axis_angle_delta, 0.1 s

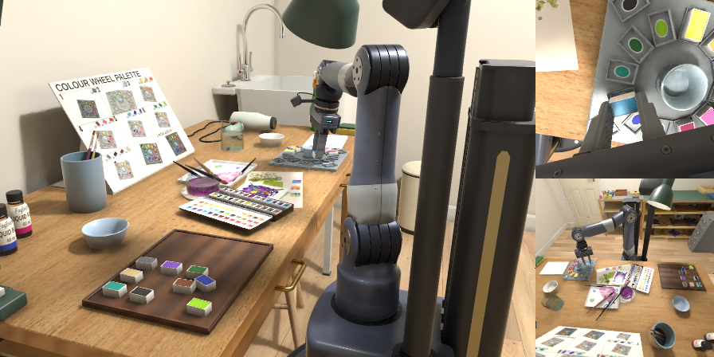R 264 -306 45, 15 -1 -99, 50 -86 9, 29. Base. Camera -57 970 402, 33 -89 -32, -94 -35 -1

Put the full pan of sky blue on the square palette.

position: 0.0 0.0 -0.2; gripper: 2.0
base: 0.0 0.0 0.0
